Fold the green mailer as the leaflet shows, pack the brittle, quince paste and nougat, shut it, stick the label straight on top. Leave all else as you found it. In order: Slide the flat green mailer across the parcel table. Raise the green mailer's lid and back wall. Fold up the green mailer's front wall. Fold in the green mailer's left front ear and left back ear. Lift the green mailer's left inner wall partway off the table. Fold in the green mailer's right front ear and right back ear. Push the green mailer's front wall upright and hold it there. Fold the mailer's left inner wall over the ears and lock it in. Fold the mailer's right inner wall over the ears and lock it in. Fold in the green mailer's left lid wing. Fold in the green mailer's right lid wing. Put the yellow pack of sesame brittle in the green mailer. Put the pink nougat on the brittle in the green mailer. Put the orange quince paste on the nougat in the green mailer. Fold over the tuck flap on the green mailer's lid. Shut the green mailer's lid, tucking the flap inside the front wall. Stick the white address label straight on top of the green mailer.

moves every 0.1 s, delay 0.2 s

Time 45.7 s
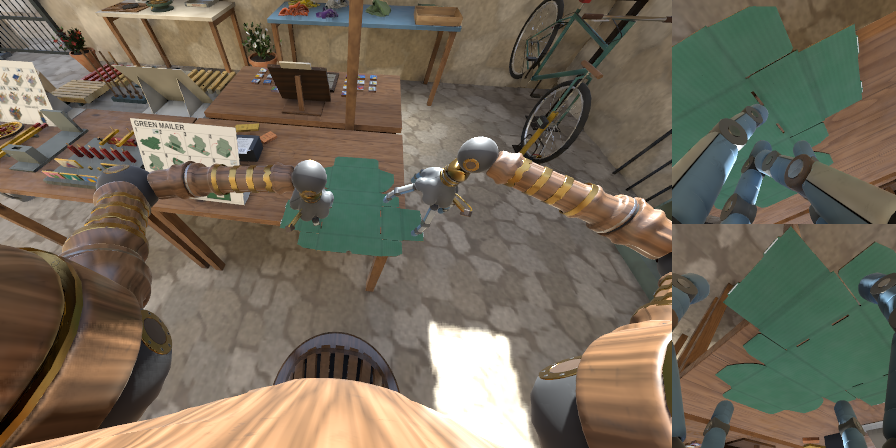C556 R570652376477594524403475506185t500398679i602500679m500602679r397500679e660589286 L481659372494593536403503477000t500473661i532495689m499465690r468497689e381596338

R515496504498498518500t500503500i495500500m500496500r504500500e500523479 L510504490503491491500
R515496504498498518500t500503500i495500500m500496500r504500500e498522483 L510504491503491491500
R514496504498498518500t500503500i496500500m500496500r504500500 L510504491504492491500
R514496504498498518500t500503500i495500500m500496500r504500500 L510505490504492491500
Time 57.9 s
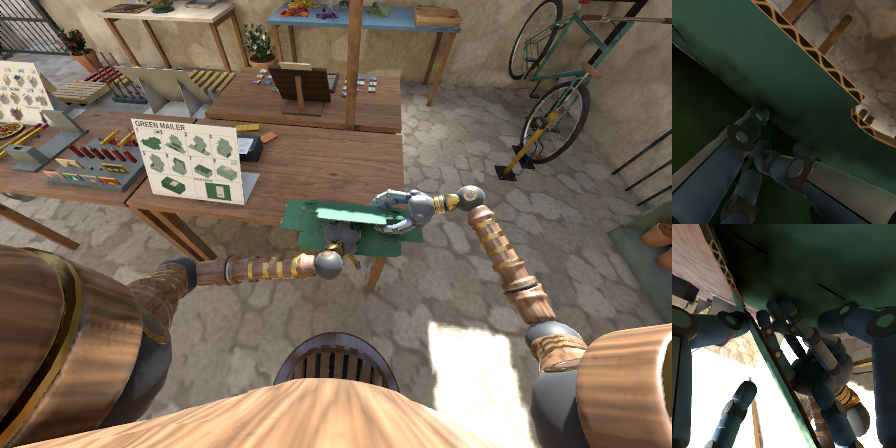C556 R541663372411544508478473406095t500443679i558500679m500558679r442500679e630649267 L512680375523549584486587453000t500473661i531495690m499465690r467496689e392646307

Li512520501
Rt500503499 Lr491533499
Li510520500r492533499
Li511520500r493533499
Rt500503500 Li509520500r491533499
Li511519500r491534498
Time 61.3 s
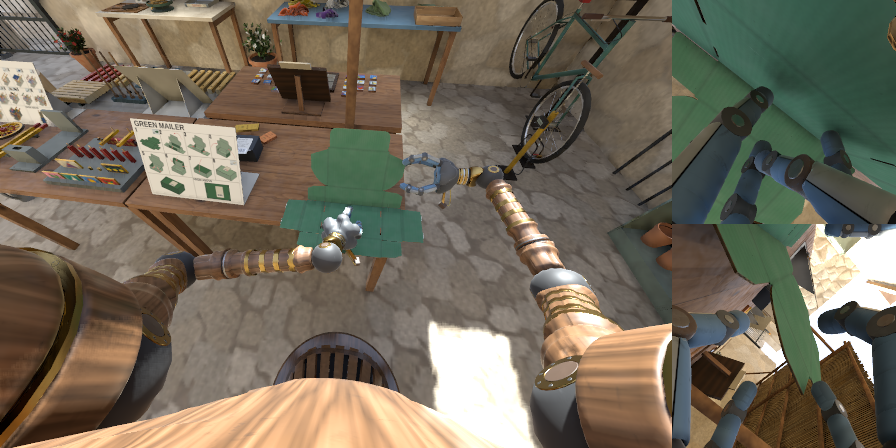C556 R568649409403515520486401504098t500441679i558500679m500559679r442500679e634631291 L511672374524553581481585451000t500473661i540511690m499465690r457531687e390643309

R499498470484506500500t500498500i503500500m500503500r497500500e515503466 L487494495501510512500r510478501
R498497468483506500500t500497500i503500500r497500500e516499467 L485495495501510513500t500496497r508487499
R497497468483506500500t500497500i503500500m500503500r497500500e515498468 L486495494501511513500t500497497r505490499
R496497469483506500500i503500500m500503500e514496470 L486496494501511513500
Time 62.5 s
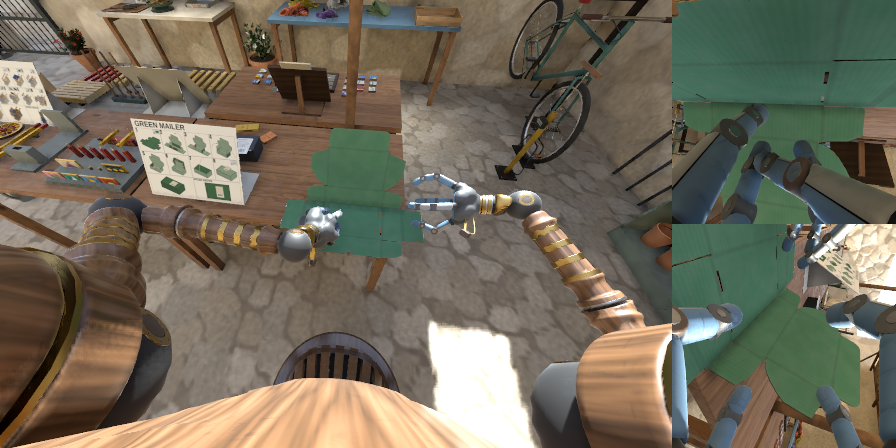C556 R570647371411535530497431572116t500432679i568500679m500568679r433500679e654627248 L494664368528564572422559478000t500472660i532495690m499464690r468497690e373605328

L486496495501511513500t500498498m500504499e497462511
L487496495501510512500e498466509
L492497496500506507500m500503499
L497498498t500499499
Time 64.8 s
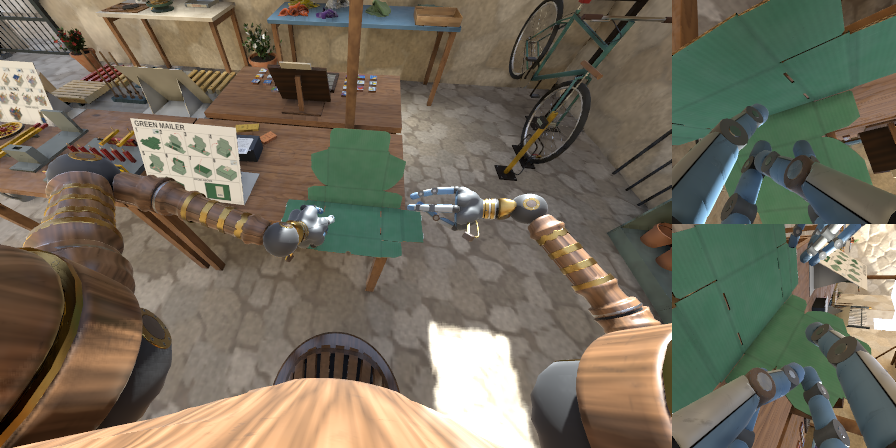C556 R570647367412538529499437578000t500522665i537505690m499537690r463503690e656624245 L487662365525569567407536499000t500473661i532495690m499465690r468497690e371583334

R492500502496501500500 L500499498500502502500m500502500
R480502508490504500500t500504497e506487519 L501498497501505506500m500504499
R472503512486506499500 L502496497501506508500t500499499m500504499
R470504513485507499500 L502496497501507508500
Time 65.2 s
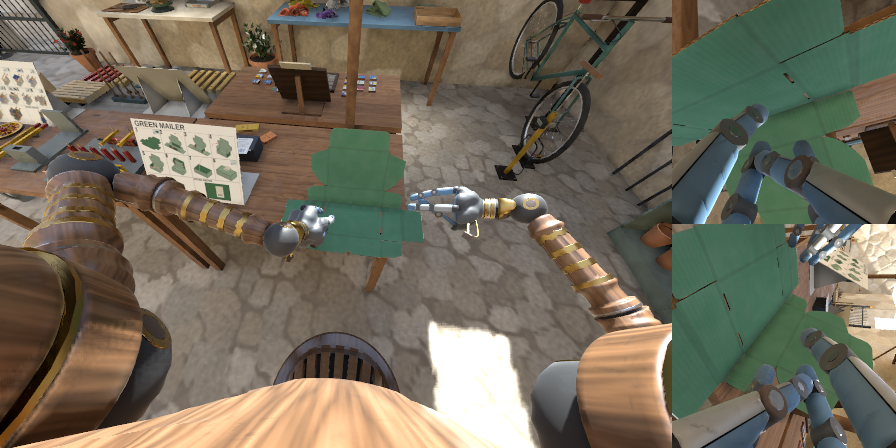C556 R568647368412538529500439580000t500527662i532505690m499535690r468504690e657623246 L487662365525570567406534500000t500473661i532495690m499464691r468497690e371582335

R470504512485507500500t500502498 L502497496501507508500
R470503512484507500500e504479536 L501496495501507509500t500500499
R470503512484507500500t500503497e503476539 L501496495501507509500
R470503512485507499500 L502496496501508508500t500496496
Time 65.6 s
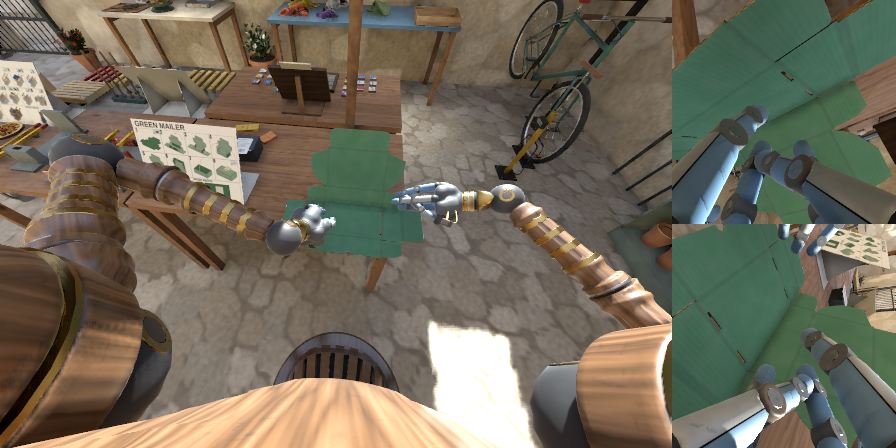C556 R556650373415545527507459591000t500527661i532505690m499536690r468504690e659616259 L488661363524571566403523510000t500473661i532495690m499465690r468497690e376575340

R470503513485507499500 L502497496501507508500t500496497
R469503513485507500500t500503498 L502496496501507508500
R470504512485507500500t500502498e490480541 L502496496500507509500t500498498e517478510
R471503512485507500500t500503497 L502496496500507509500t500500499e519479510
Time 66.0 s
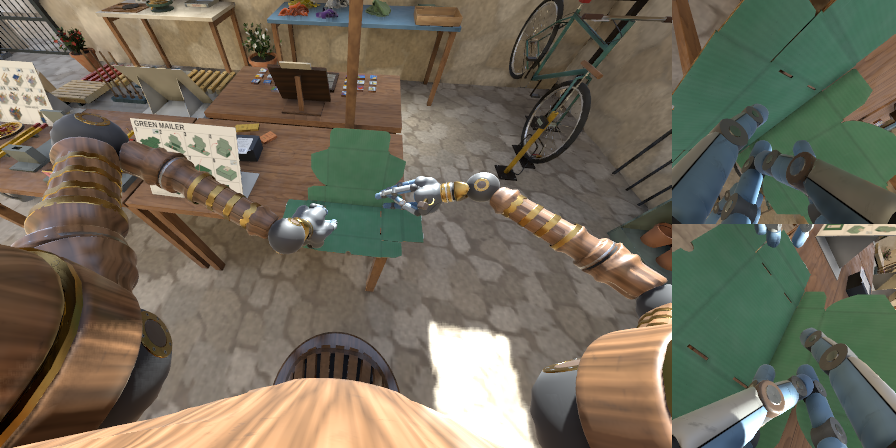C556 R543651379418552524517482597000t500527661i532505690m499536690r468504690e659605276 L489659362521573564403510521000t500473660i532495690m499465690r468497690e382567345

R477502510489506500500t500501499 L501497497501506506500m500502499e514485506
R488501504495503500500t500503497 L500499498t500498498
Rt500502498
Lt500497498
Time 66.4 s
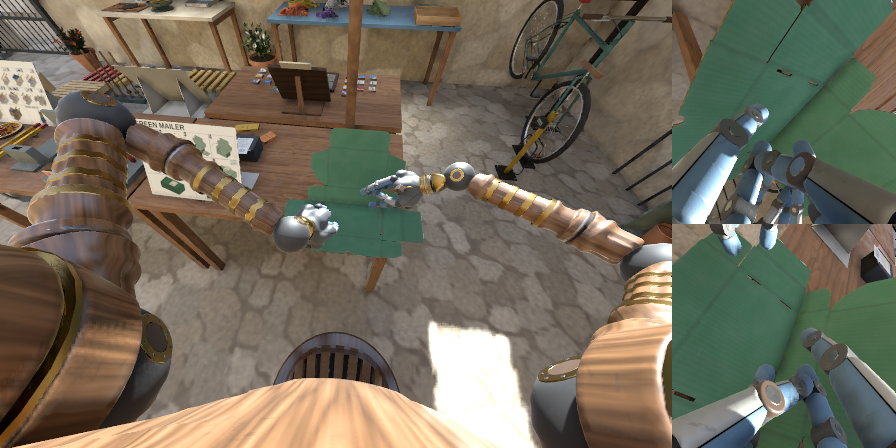C556 R531654384420557520526503597000t500527661i532505690m499536690r468504690e654598292 L489659360519575563405498531000t500473660i532495690m499465690r468497690e389560348

Rt500501498
R500499499t500501499
Rt500504496 Lt500501500i501500500m500502500r499500500
Rt500506494 L499499499500500501500t500517512i512500501m500491501r488500501
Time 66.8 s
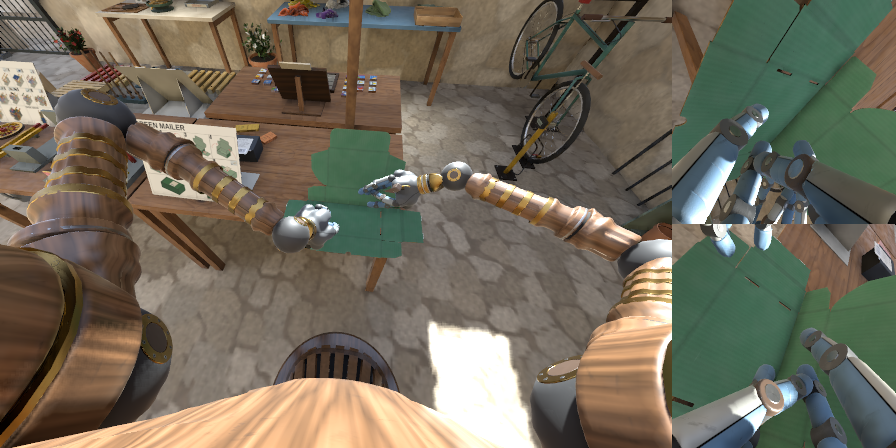C556 R531654384420557520527504596000t500526662i532505690m499535690r468504690e654598292 L490659360519575563405498532000t500472660i532495690m499464690r468497690e389560348

Rt500505496 L499499499t500554528i532502502m500472501r463501501
Rt500504496 Lt500590529i555504497m501448497r438502495
L500500499t500615509i563505490m501438490r441503492
Rt500501498m500497499 Lt500584495i546503490m501455490r452502488
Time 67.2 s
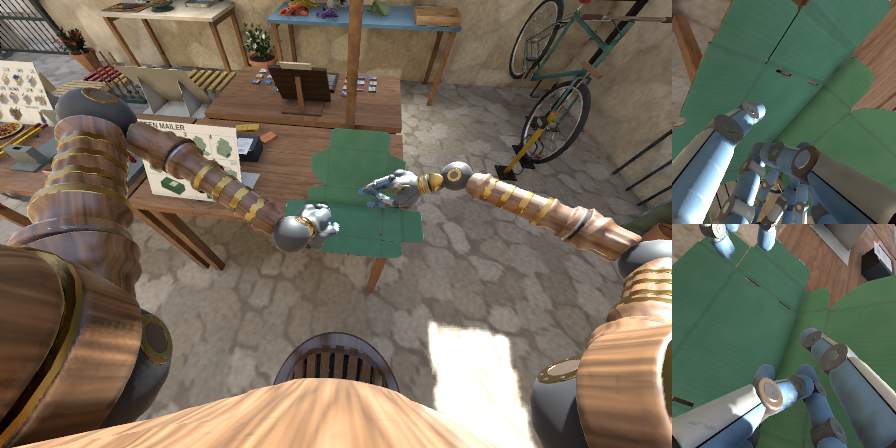C556 R531654384420557520527504596000t500527661i532505690m499535690r468504690e654598292 L489659360519575563405497532013t500490672i542495691m499457691r457497691e389559349

Rt500500499
Rt500504496m500498499 Lt500517493i515500494m500485494
Rt500503497 Lt500509497
Lt500506498
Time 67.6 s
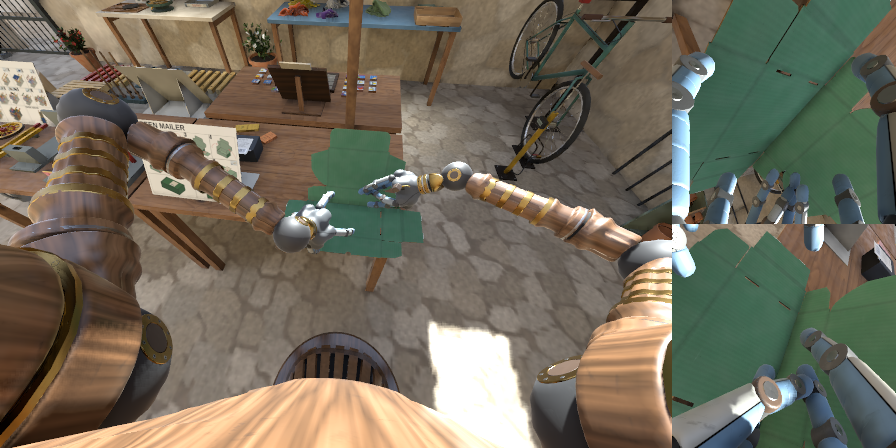C556 R531654384420557520527504596000t500526661i532505690m499535690r468504690e654598292 L490659360519575563405497532183t500601682i602500682m500399682r395500681e390559349

Li502500499e489515495
Le482529490
Le483532489
Le484530489
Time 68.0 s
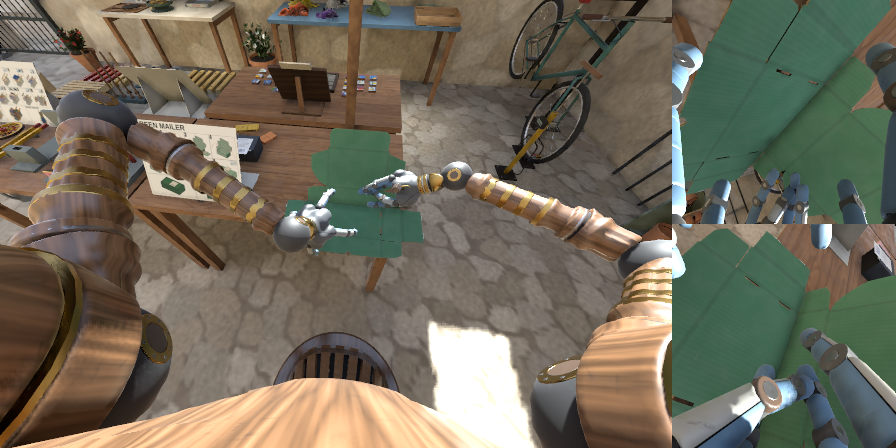C556 R531654384420557520527504596000t500528660i532505690m499535690r468504690e654597292 L489658360519576563405497532195t500610679i610500679m500390679r390500679e388562348

Rt500503498 Le484533487
Rm500498500 Le485533486
Le487534485
Rt500501499 Le488535484
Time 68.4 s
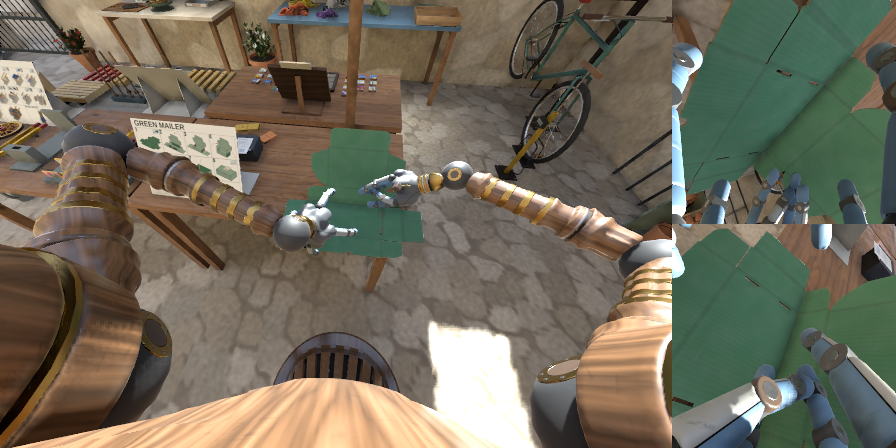C556 R531653384420557520527504596000t500528660i532505690m499535690r468504690e655597292 L490658360519576563405497532195t500610679i610500679m500390679r390500679e381575343

Rt500501499m500498500 Le491534484
Le491533483
Rt500501499m500497500 Le493534482
Rm500496499 Le494535481
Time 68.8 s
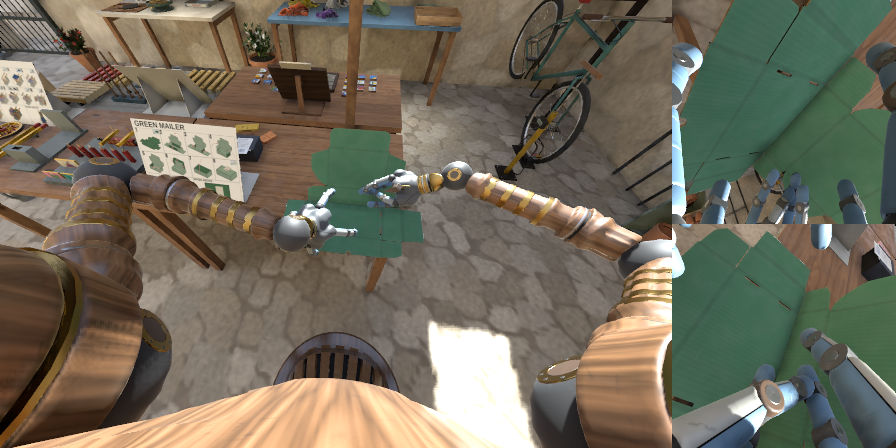C556 R531653384420557520527504596000t500528660i532505690m499536690r468504690e655597292 L490658360519576563405497532195t500610679i610500679m500390679r390500679e376590336

Rm500495499 Le496533481
Rt500501499 Le497532481
Le499533480
Rm500497499 Le501533479
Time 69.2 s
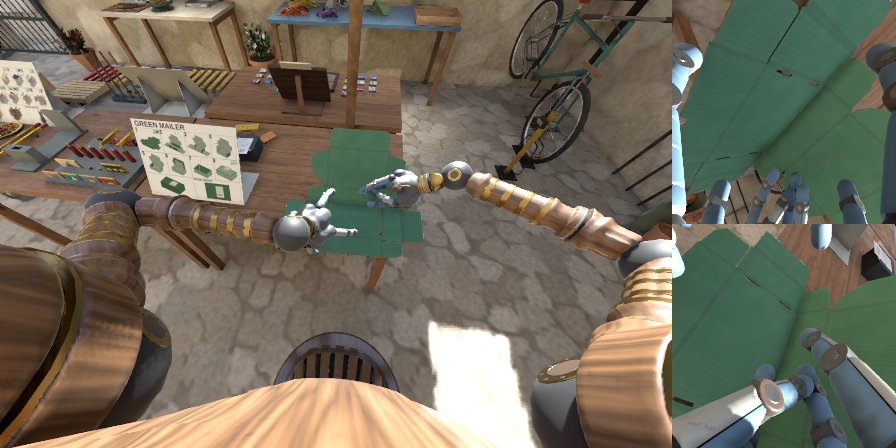C556 R531654384420557520527504596000t500527661i532505690m499536690r468504690e654597292 L490658360519576562405497532195t500610679i610500679m500390679r390500679e373605328

Rt500501499 Le502533478
Le503531479
Rm500498500 Le503521485
hold
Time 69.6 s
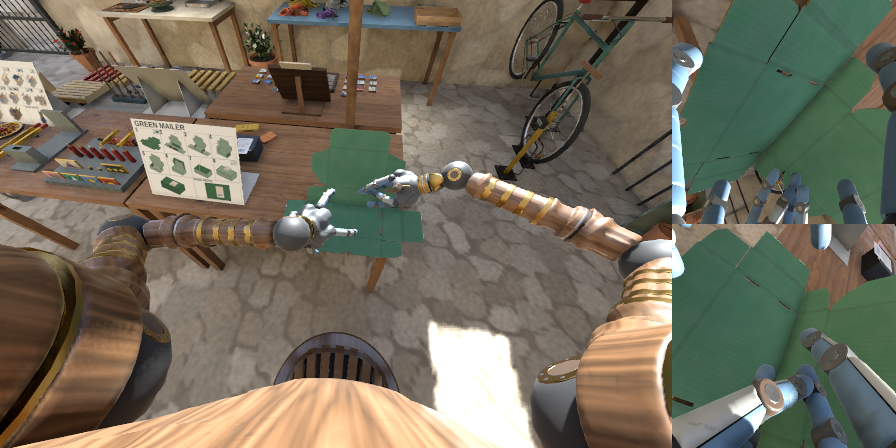C556 R531654384420557520527504596000t500527661i532505690m499535690r468504690e654597292 L490658360519576563405497532195t500610679i610500679m500390679r390500679e373619319

Rm500498500
Rm500496499
hold
Rt500500499
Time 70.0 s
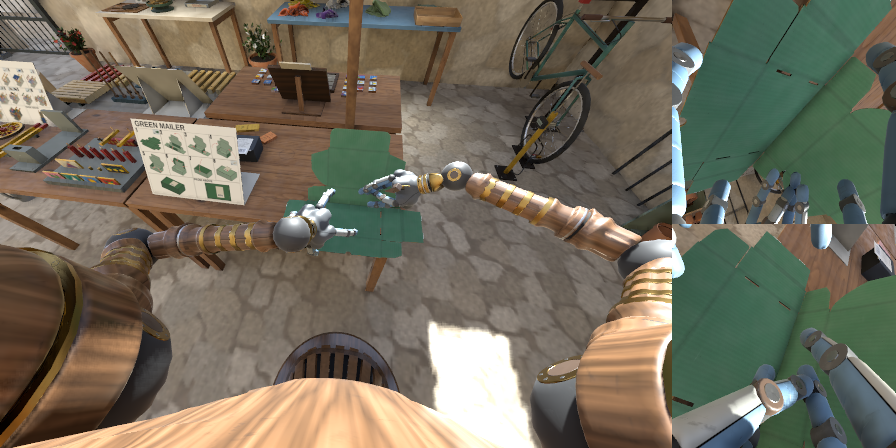C556 R531654385420557520527504596000t500527661i532505690m499536691r468504690e654598292 L490659360519576563405497532195t500610679i610500679m500390679r390500679e374624315

R499500499499500499500 Lt500498500i499500500m500501500r501500500
R498501500497501499500t500501499 L500501497500501501500t500495501i493500502m500508502r507500502
R497502501496502500500 L501502496500503503500t500497500i497500500m500504500r503500500
R496503501496502500500 L502502495501503504500t500496500i496500500m500504500r503500500
R496503501495502500500 L502502495501503504500t500497501i495500501m500504501r503500501
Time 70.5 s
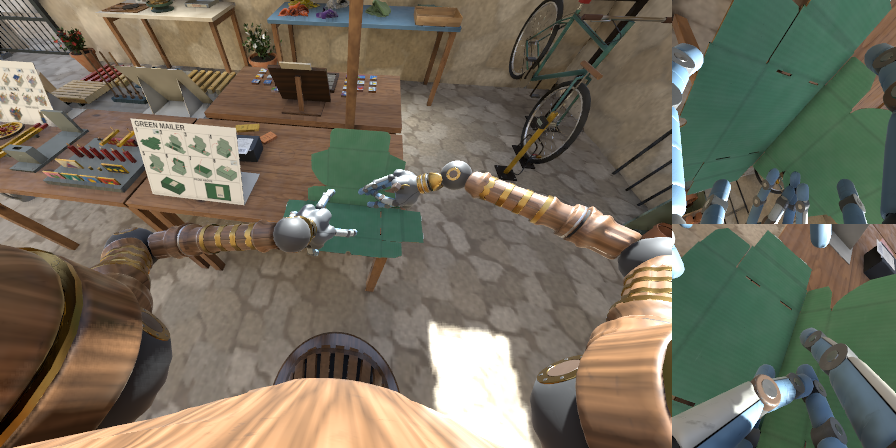C556 R531654385421558519527506596000t500526661i532505690m499535690r468504690e654597294 L490659360519576563405496532195t500608679i608500679m500392679r392500680e374624315

R496503501495502500500 L502502495500503503500t500502499i501500499m500499499r498500499
R496503501496502500500 L501502495500503503500t500498499i497500499m500504499r502500499
R496503501496502500500 L501503495501503504500t500497499m500503499
R497503501495502500500 L501503495501503504500t500495500i496500500m500504500r506500499
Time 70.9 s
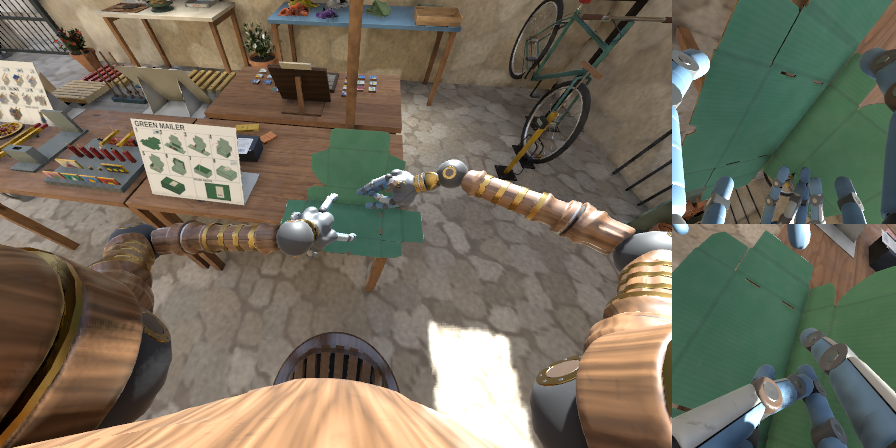C556 R529656385421559517530513595000t500527661i532505690m499535690r468504690e653596296 L491660358517576562407491537188t500605680i603500680m500397680r396500680e376623318

R497503501495502500500 L502502495500503504500t500496500i495500500m500504500
R496502502496503500500 L502502495500503503500t500496500i495500500m500505500r504500500
R496502502496502500500 L501502495500503503500i495500500m500505500r505500500
R496503501495502500500m500498499 L501502495500503504500t500494500i495500500m500505500r505500500
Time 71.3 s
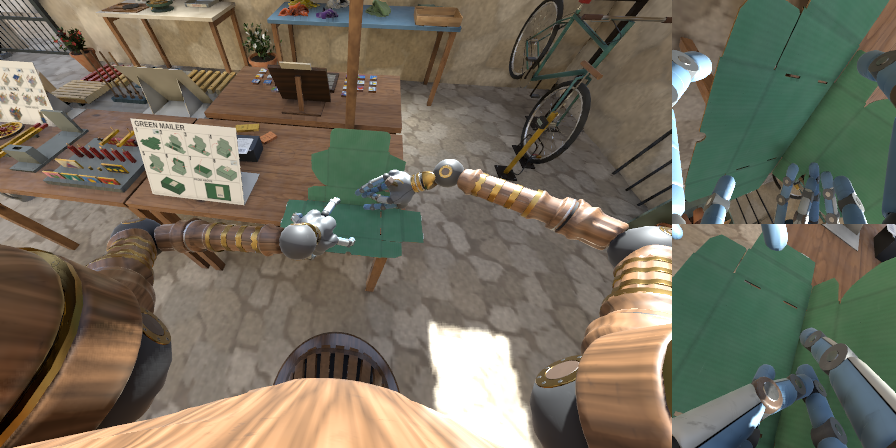C556 R528658386422560515533520592000t500527661i532505690m499535690r468504690e651596299 L491661356516577562410485541180t500601679i600500679m500401679r400500679e378621321

R496503501495502500500 L501502495500504504500t500498500i495500500m500504500r505500500
R496503501496502499500m500499500 L502502495501503503500t500494500i495500500m500505500r505500500
R497503501496502499500m500499500 L502502495501503503500t500498500i495500500m500504500r505500500
R497503501495502500500 L501503495500503504500t500494500i495500500m500505500r505500500
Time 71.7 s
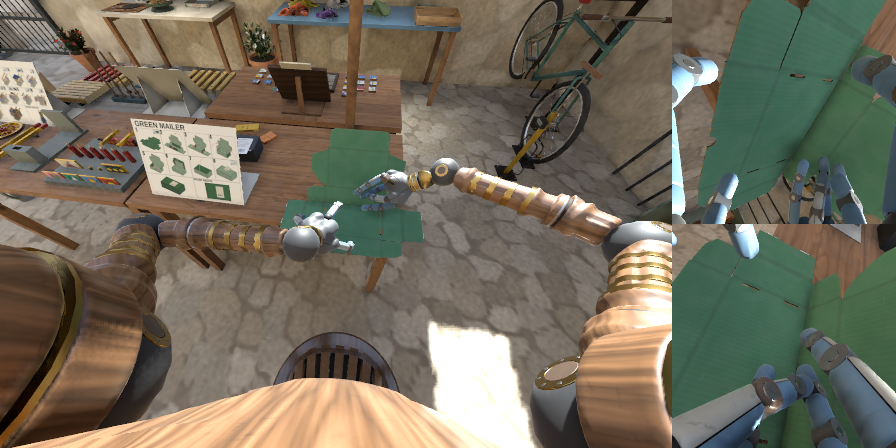C556 R526659387422561513536526590000t500527661i532505690m499535690r468504690e649595301 L492663355515577561413480546168t500595679i593500679m500407679r406500679e379619324

R496503500495502500500m500498500 L501503495500503504500t500498500i496500500m500504500r505500500
R496503500495502500500 L502502495500503504500t500494500i495500500m500505500r505500500
R496503501495502500500t500502499 L501502495501503503500t500498500i496500500m500505500r505500500
R496503501496502500500m500496499 L501502495501503503500t500494500i495500500m500506500r505500500
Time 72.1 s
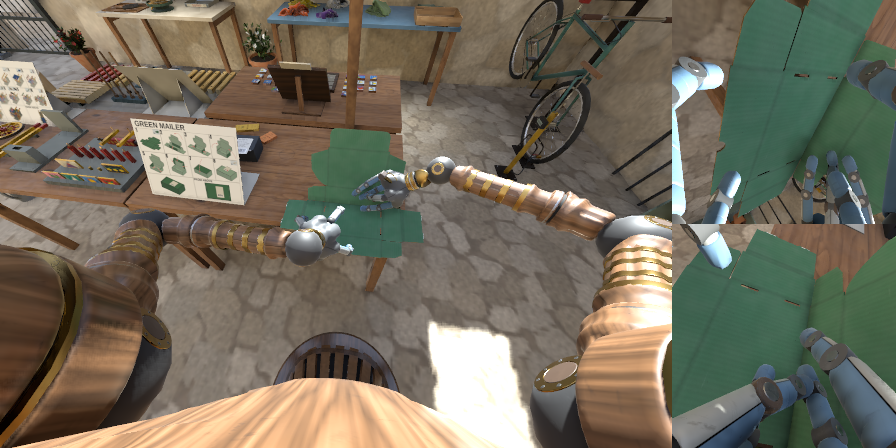C556 R525661388423563511539532586000t500527661i532505690m499536690r468504690e647594304 L493664353513578561417475549158t500590679i588500679m500412679r411500679e381618326

R496503501496502500500t500501499e495497508 L501502495500503504500t500497500i496500500r505500500
R496503501495502500500t500503498e494497509 L502503495500503504500t500494500i495500500m500506500r505500500
R496503501495502500500t500502498 L502503496500503503500t500497500i495500500m500504500r505500500
R497503502496502500500m500497499 L501503497500503503500t500494500i495500500m500506500r505500500
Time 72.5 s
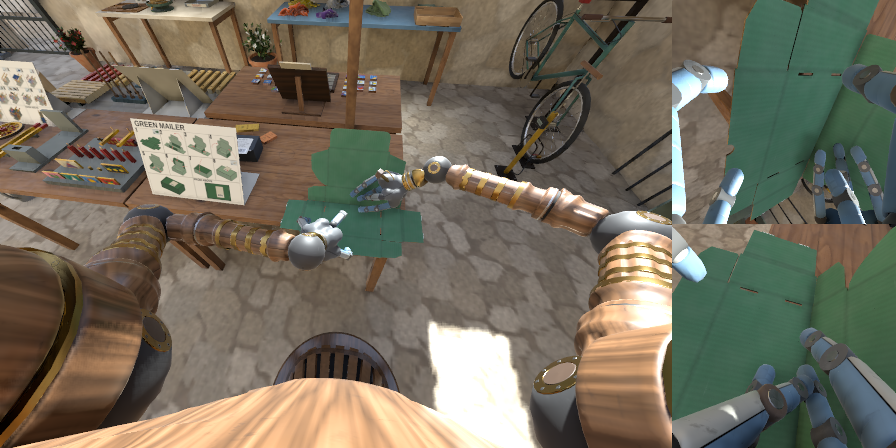C556 R523663389423563509541539583000t500528661i532505690m499536690r468504690e646593307 L493665351512578561421470553147t500585679i583500679m500418679r417500679e384617329

R496503501496502500500m500498499 L500504497501503504500t500497500i495500500m500504500r505500500
R496503501495502500500 L500504496501503504500t500494500i495500500m500505500r505500500
R496503501495502499500m500499500 L500504497500503503500t500498500i495500500r505500500
R496503501496502499500 L499505498500503503500t500494500i495500500m500505500r505500500
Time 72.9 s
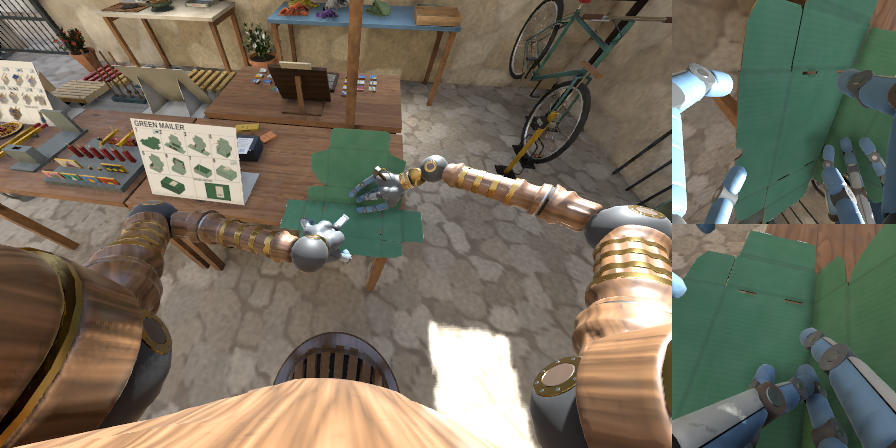C556 R522664389423564507543544578000t500528660i532505690m499536690r468504690e644593309 L494667350510578561425466556136t500579679i577500679m500424679r422500679e386616331

R496503501496502500500 L499506498500504504500t500499500i495500500m500505500r505500500
R497503501495502500500m500498500 L500505497500504504500t500492499i486500499m500514499r514500499
R497502501495503500500m500498500 L500505497501503504500t500498500i497500500m500503500r503500500
R497502501496502500500 L500505498501503503500t500495500i496500500m500504500r505500500
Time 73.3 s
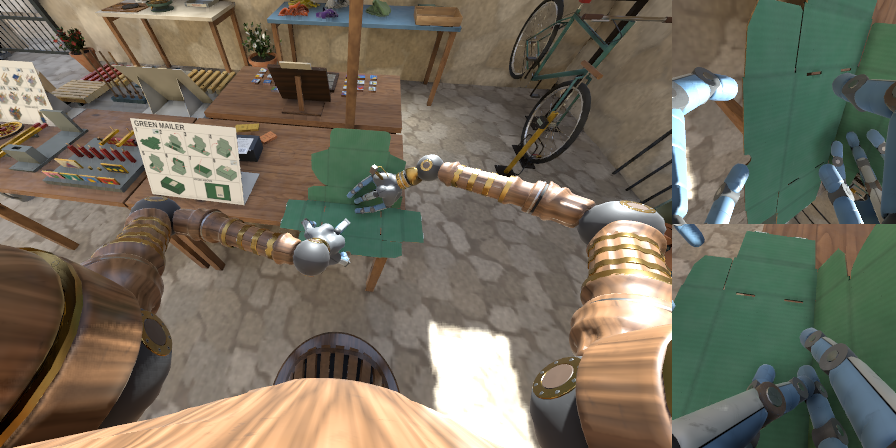C556 R520666390424564504546550573000t500528660i532505690m499537690r468504690e641593312 L494669349509579561430462560126t500575679i572500679m500428679r428500679e387614333

R498501500m500496499 L500505498500503503500t500495501
Rm500495499 L499504498500502503500t500495500
L499502498500501502500t500495499
Rm500497499 Lt500495499i492500499m500508499r508500499
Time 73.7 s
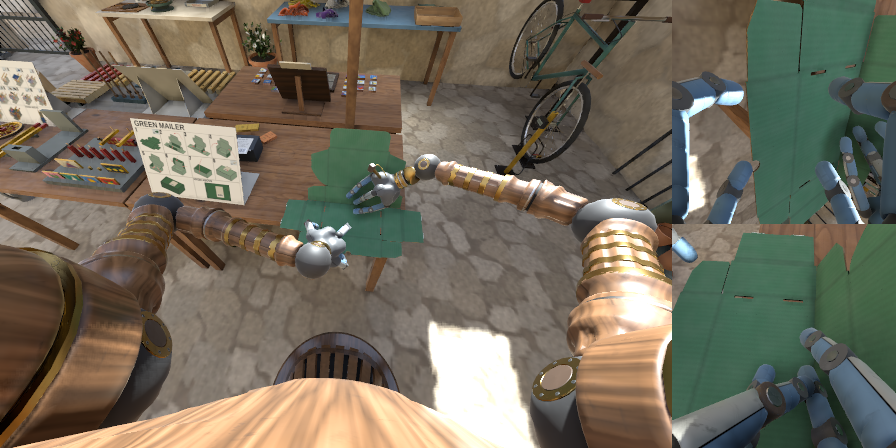C556 R519667391424565502548554569000t500528660i532505690m499538691r468504690e640593314 L494672348508579561435458563115t500570679i566500679m500434678r435500679e389613335

Lt500499500i500500501m500500501r499500500
Li501500500r499500500
Rm500499500
hold
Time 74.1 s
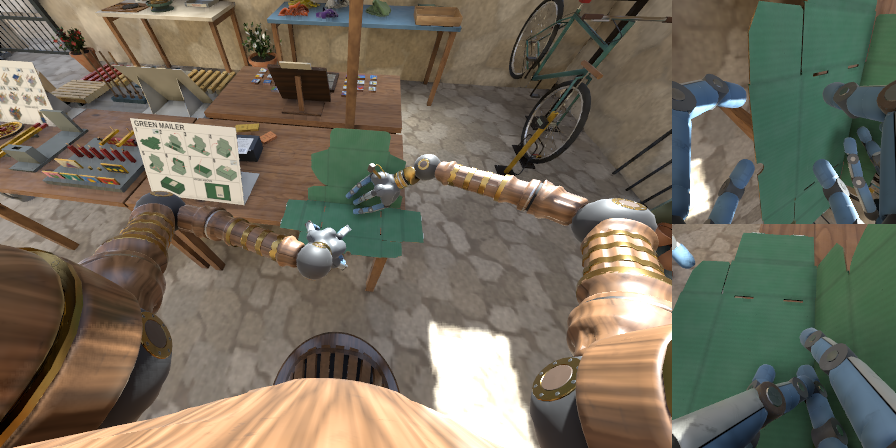C556 R519667391424565502548554569000t500528660i532505690m499536690r468504690e640593314 L494672348507579561436456564108t500565679i563500679m500437679r437500678e390613335

L501499499
Lm500500499
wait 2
R500507499m500497500 L502510498
R500515499 L505521498
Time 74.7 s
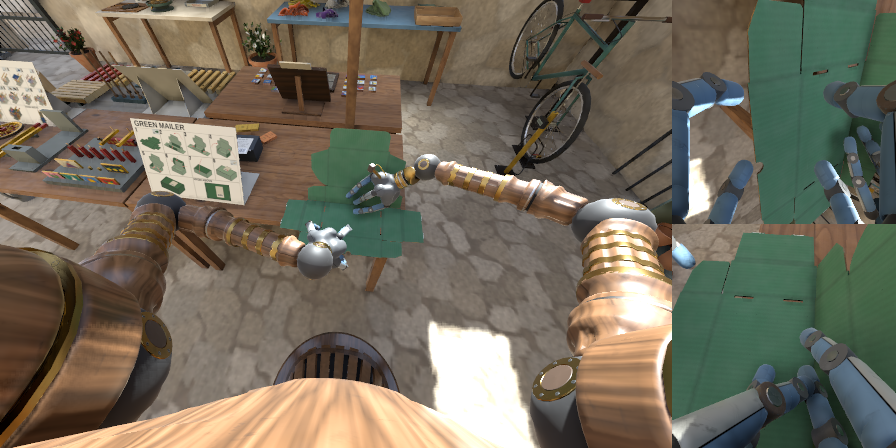C556 R519667391424565502548554569000t500528660i532505690m499537690r468504690e640593314 L494672348507579561436457564110t500565679i565500679m500436679r436500678e390613336

R500517498m500496499 L506522501
R501514498m500495499e496507501 L504517503
R502511498e497505501 L503510507
R502511498m497497499 L502505510
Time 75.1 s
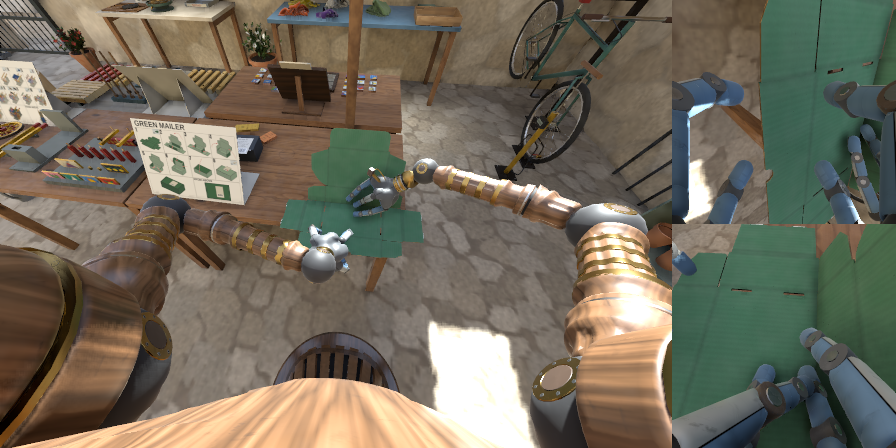C556 R519673391424565502548554569000t500528660i532505690m499538691r468504690e639597313 L496679348507579561437456564110t500565679i565500679m500435678r436500678e392616335

R502513498t500501498 L502501513
R502515498r495505501 L502498514
R501513498t500500499m493500500r492506502 L501490511
Rt500499500m487500500r490507503 L500483506
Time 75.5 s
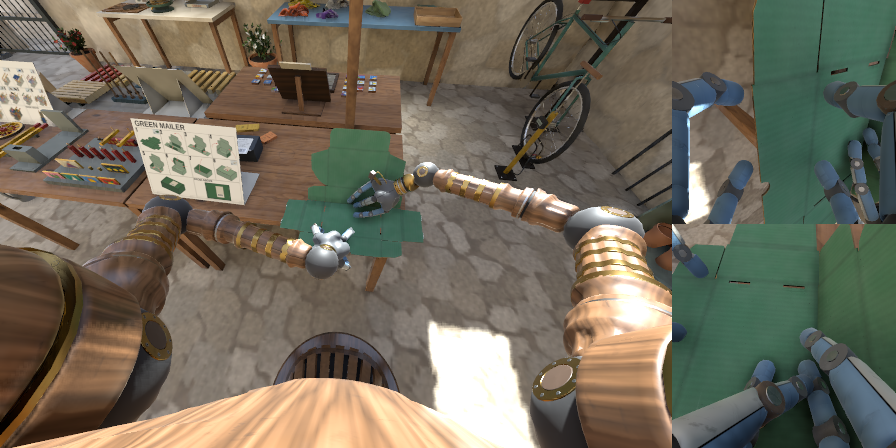C556 R521675391423564503548554570000t500527661i532505690m506530689r474498688e639599313 L497682353507579561436456564110t500565679i565500679m500435678r436500678e393616336

Rt500501498m485501500r487509504 L500480504
Rt500501498m483506502r487511504 L500480503
Rm482507502r486513503 L500479504
Rt500502498m486507503r483514504 L500480505i498502501
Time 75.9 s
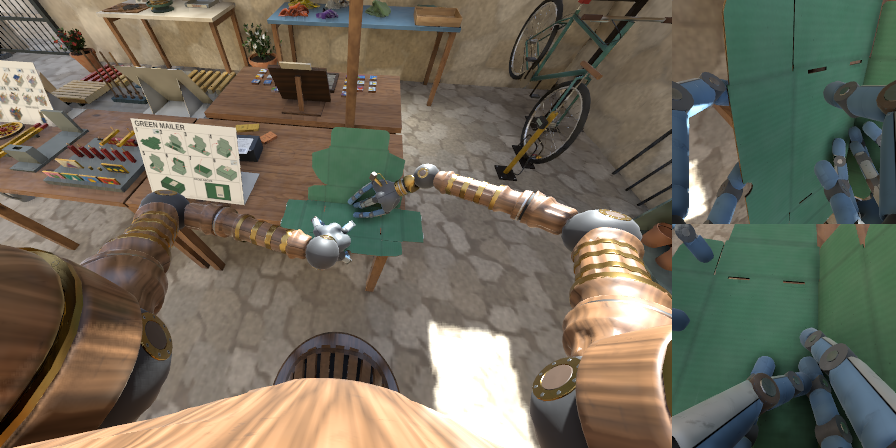C556 R521676391423564503547554570000t500525662i532505690m509527687r478494687e639600312 L498677357507579561436457564111t500565679i566499678m501434678r436500678e392613338

Rm484507502r481515504 L501480507m498502501
Rm483507502r478517505 L501481510i497503500
Rm482508502r476518504 L501483513i496503500m496504501
Rm480508502r475519504 L501485515i495504500m496505500
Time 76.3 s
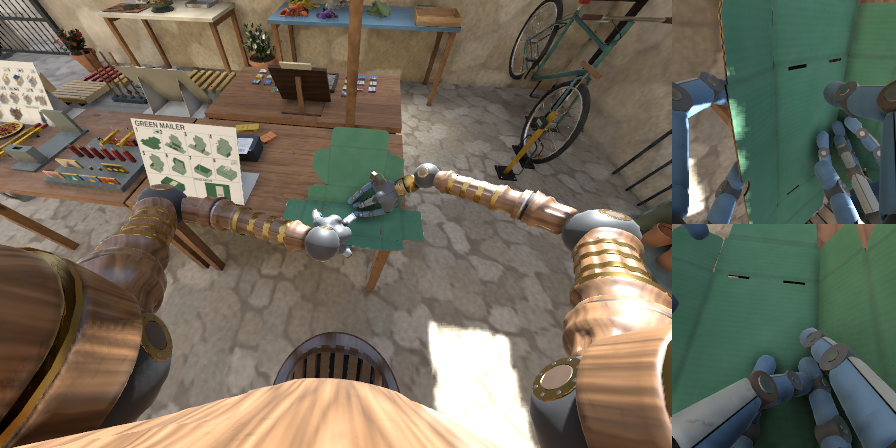C556 R521676392423564503547554570000t500524662i532505690m509528687r479494687e639600312 L498668359507579561436457564112t500565679i567498679m502433679r436500678e392610339

Rm479508502r474520504 L502487516i494504499m496505499
Rm478509502r473521503 L502489517m496505499
R499511497499500498500m476509502r472523503 L502491519i494504499m496506499
Rm475509502r471523502 L502493520m496505499
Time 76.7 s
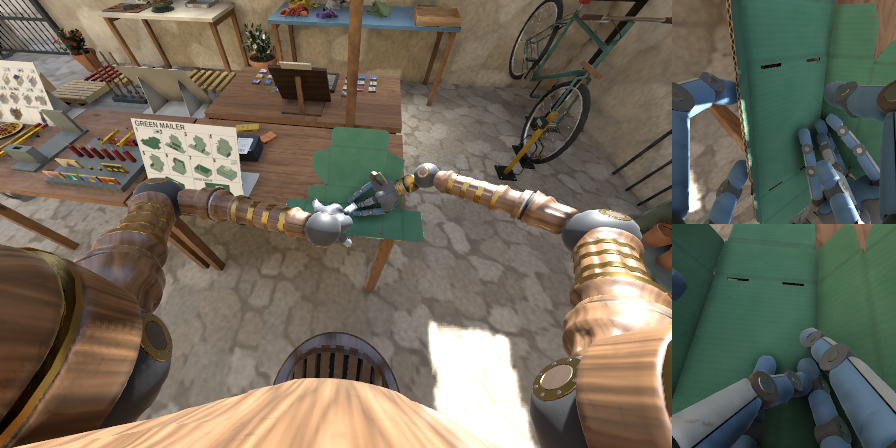C556 R521676392423563503547554569000t500525661i532505690m507528687r478495688e639600312 L499662365507579561436457564112t500565679i567499680m501433680r436500678e392606341

Rt500501499m474509502r471524502 L502497521i495504499
Rt500502498m473508501r470525501 L502501521m497505499
Rt500501498m473508499r469526501 L502504521
Rm472509499r469527500 L502506520
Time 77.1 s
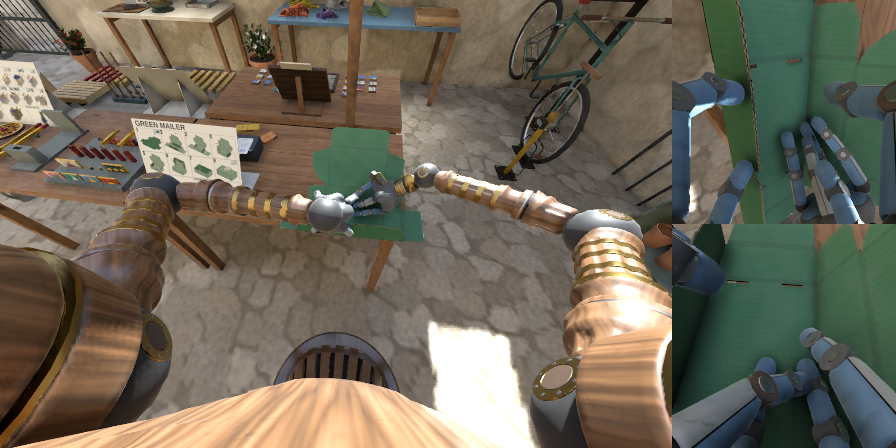C556 R521675392423563504548554569000t500524662i532505690m506529688r476497688e639600313 L500660373507579561437457564110t500565679i565500679m499435679r436500678e392603343

Rt500501498m471510499r473527500 L502509519i497501500
Rt500502498m470506498r470528501 L502510517i498500500m499502500
Rt500501499m470507499r469529502 L501507510m500502500
Rt500502499m470507499r472529502 L500503505i499499500m500501500
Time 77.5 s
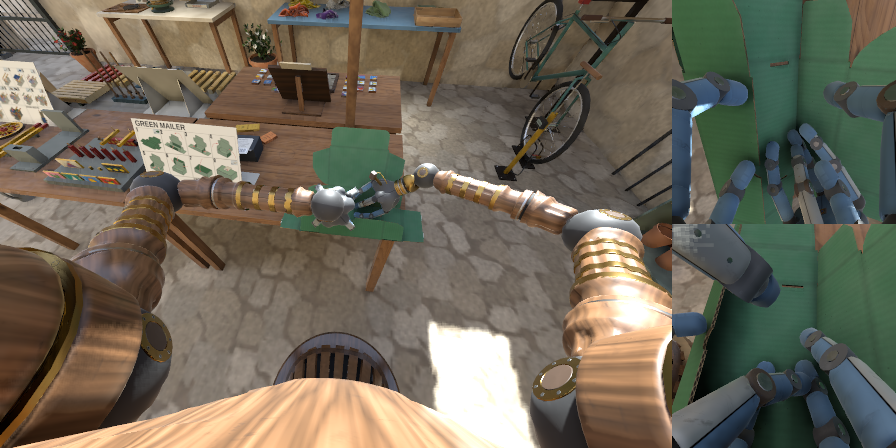C556 R521675392423563504548554569000t500524661i532505690m503528687r472499686e639600313 L501662381507579560437457564108t500565679i562502678m498437678r436500678e392602343

Rt500501499m472508499r469529503 Li499499500m500501500
Rm472507499r468529503 Li500499500
Rm472506499r467529503 L500503504i500499501m501501501
Rm473504498r470530503
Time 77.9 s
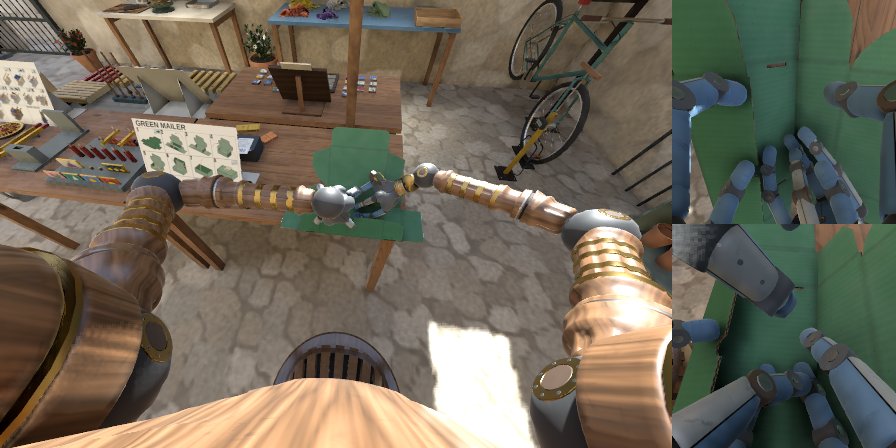C556 R521675392423563503548554569000t500524661i532505690m499528687r471502685e639600313 L501664383507580560437457565109t500565679i563502678m499436678r436500678e393603343

Rm474504498r468530503 L500503503502500500500i500498501
Rm475503498r468530502 Li500498501m501500501
Rm476502498r469530502 Li500498501
Rm477502498r470530501
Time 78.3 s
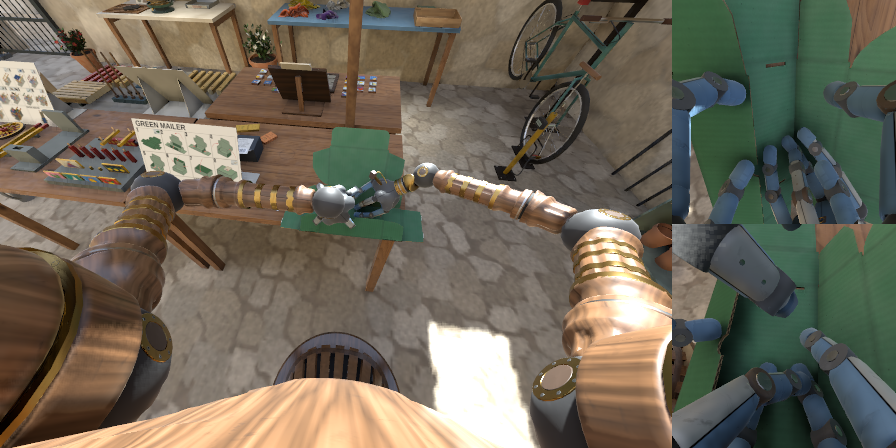C555 R521675392423563503547555569000t500523661i532505690m496526686r474502687e639600313 L501663383507580560437457565109t500565679i564501678m499437678r436500678e392603344

Rt500502498m478501498r469531501 Li500497501
Rt500501498m478500498r465531501 Lm501499501
Rm479499498
Rr465532501
Rt500502497m481497497r462532500 Lm501499501
Rt500502498m481495497r460532500 Li501497501m501498501
Rm482495497
Rm483494497r462533500 L499503502
Rt500503497m484493497 L498498494i501497501
Rr463534500 L497494484i501497501
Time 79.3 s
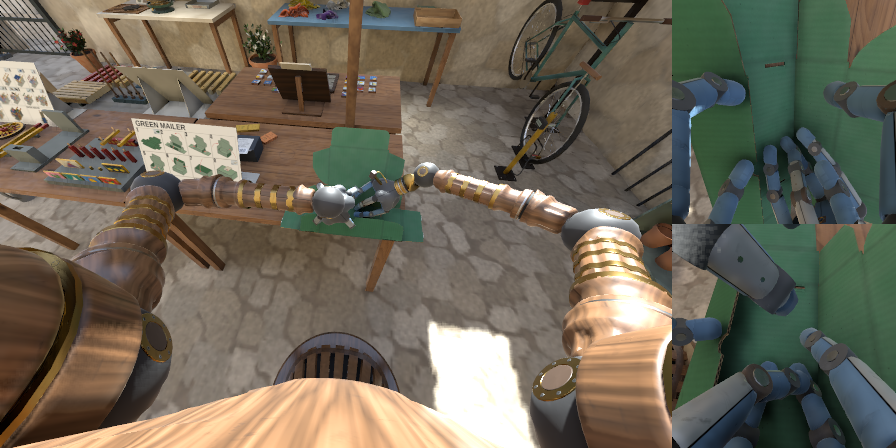C555 R521675392423563503547555569000t500522662i532505690m496525686r474502687e639600314 L501663383507579560437457565109t500565679i564501679m500436679r436500678e392602344

Rt500503497m485493497 L497493478
R501514498t500503496m486493497r464534500 L497494475
Rm487494497r465535500 L497498474m500499500
Rt500503496 L497503475i500502499m500500499
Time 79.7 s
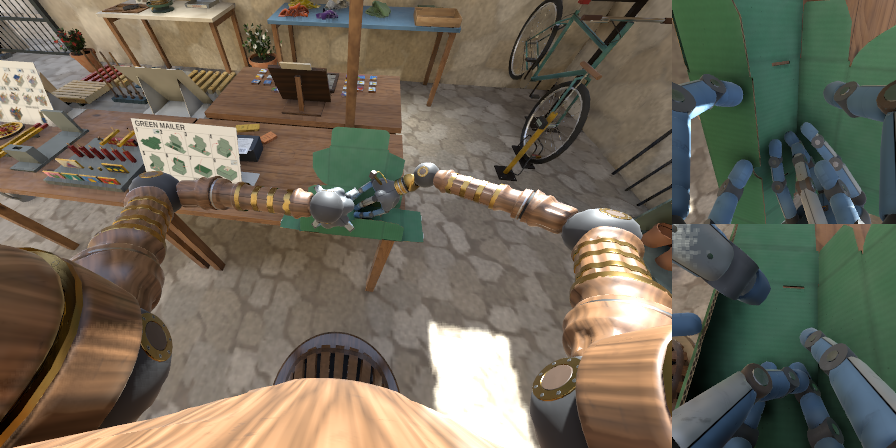C556 R521675392423563503548555568000t500521663i532505690m496524687r474502687e639600313 L500661377508579561437456564111t500565679i565498680m501435680r436500678e391603343

Rt500503496m488495497 L497507476
Rm488495498r466536500 L497510477m499501499
Rm489495498 L498507486i500501500
hold
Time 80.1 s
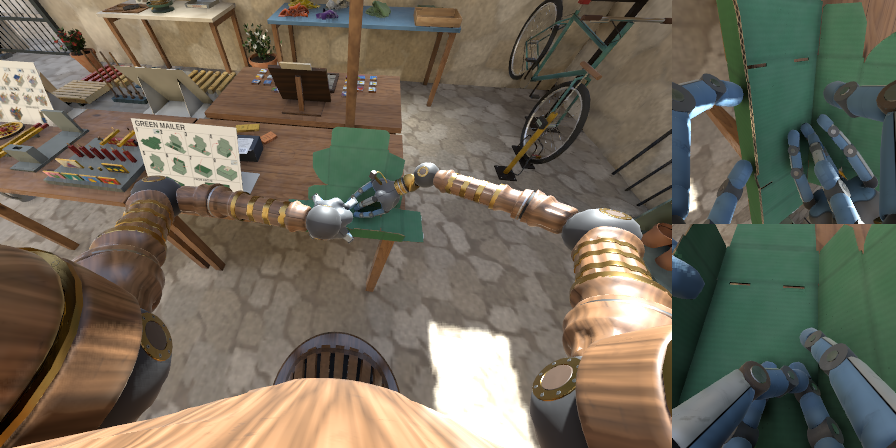C556 R521675392423563503547555568000t500520662i532505690m496524687r474502687e639600313 L499661366508579561437456564111t500565679i565499679m501435679r436500678e391605341

Rt500504496m490496499r463536499 L500500500
Rm490497499r462537499
Rt500504495m491499500
Rt500504495m492501500r464537499
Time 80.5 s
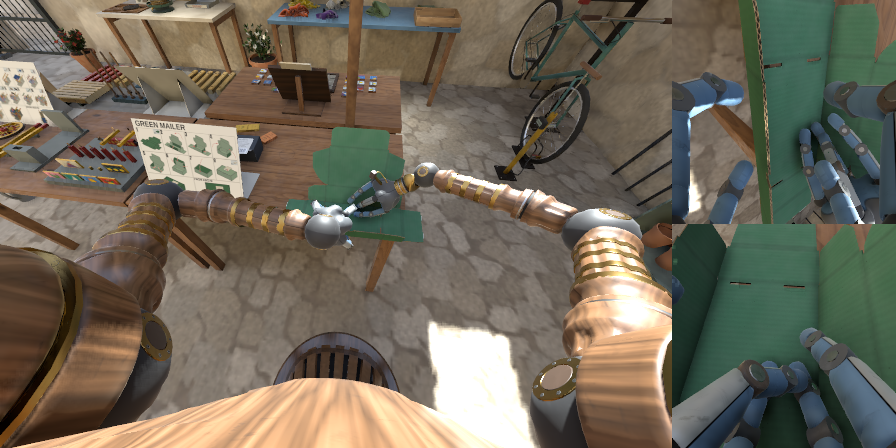C556 R521675392423563502547555569000t500519662i532505690m496523687r475502687e639600313 L498663363507579561437456564110t500565679i565500679m500435679r436500678e392607341

Rm492502500 L500501501
Rt500504494m493502500
Rm493504501
Rm494505502r465537500
Rm494506502
hold
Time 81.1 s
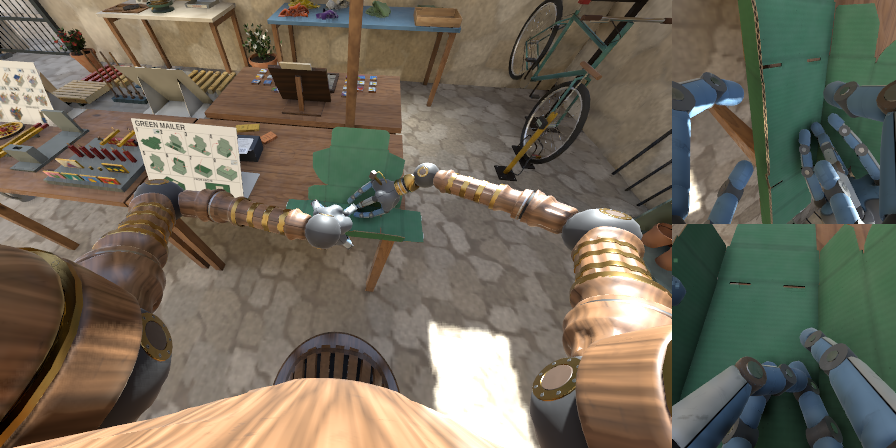C556 R521675392423563503548555568000t500518661i532505690m496523687r475502687e639600313 L498663363507579561437456564110t500565679i565500679m500435679r436500678e392607341

Rt500505495m495511503r463537499 L493492499
Rm495513503r462537499 L480476496e479483496
Rm496514503 L471470496498499499500e469479490
Rm496515504 L471475500495497497500
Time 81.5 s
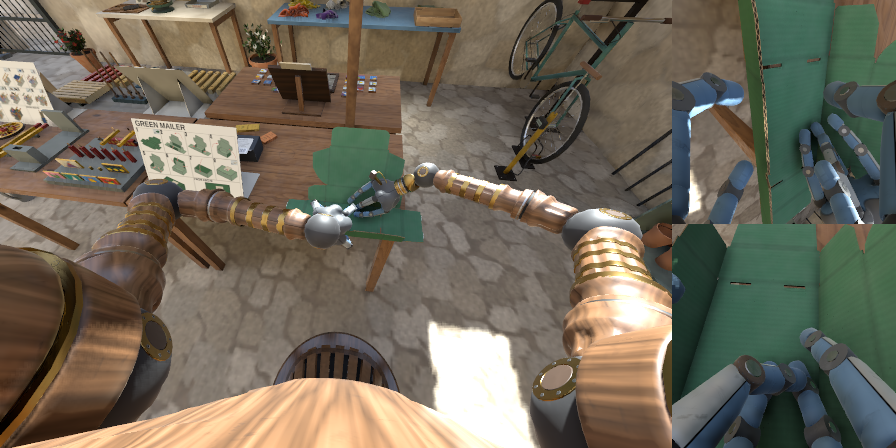C556 R521675391423563502547555568000t500517662i532505690m497523687r475502687e639600313 L497662363507579561437456564110t500565679i565500679m500435679r436500678e391606341

Rm497516504 L474484508492494496500
Rt500504496m497514504 L477493514489491494500
Rm498515504r461536499 L479499517488490493500
Rm498514503 L479500518488490493500
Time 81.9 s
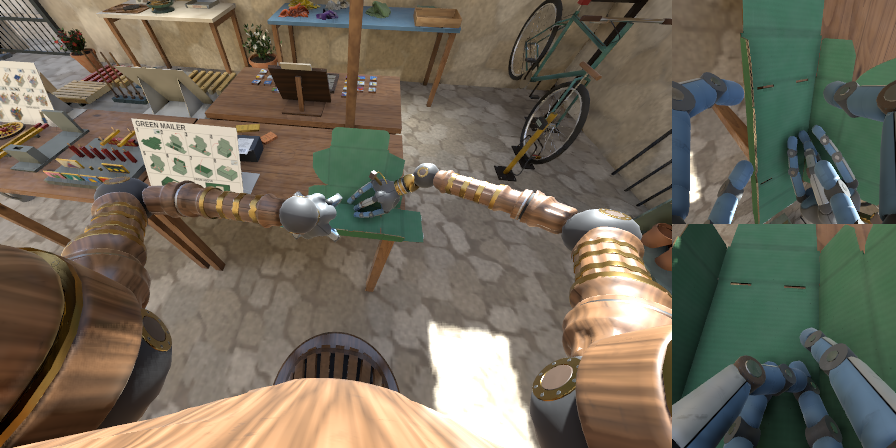C556 R521675392423563503548555568000t500518661i532505690m497523687r475503687e639600313 L486651363508582556432463563110t500565679i565500679m500435679r436500678e377600335

Rt500505496m498517503 L479500518488490493500
Rm499517503 L479500518487491493500
Rm499519504r462536500 L479500518487491493500
Rm499522505 L479500518488490492500
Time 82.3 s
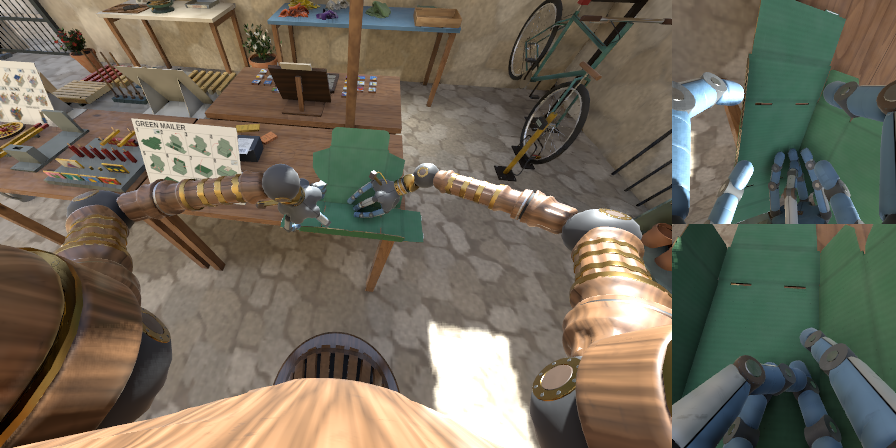C556 R521675391423563502548555568000t500518661i532505690m497524688r475503687e639600313 L476651370510590542420482557110t500565679i565500679m500435679r436500678e368602325

Rm499525505r462536500 L479500517488490492500
L479500517487490493500
Rm500522504r461535499 L479500518487490493500
Rm500525504r458533499 L480500518488490493500
